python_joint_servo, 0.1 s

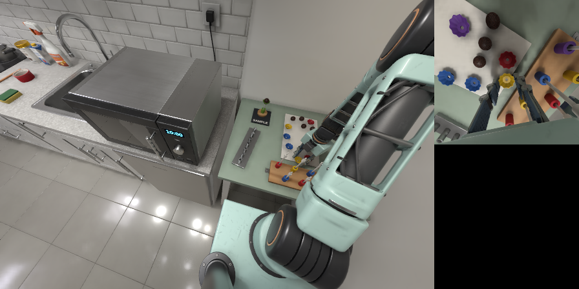R joints 13 42 -7 115 12 24 17, 440 -141 34, 0 0 -100, -71 -70 0, 38. Torso joints 450. Camera -14 155 722, 51 15 -85, 29 -96 0
arm.servo_j([0.223, 0.728, -0.126, 2.013, 0.201, 0.412, 0.293])
arm.gripper.move(0.038)
torso.move(0.450)

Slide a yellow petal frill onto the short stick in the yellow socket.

arm.servo_j([0.223, 0.725, -0.126, 2.014, 0.201, 0.414, 0.294])
arm.gripper.move(0.036)
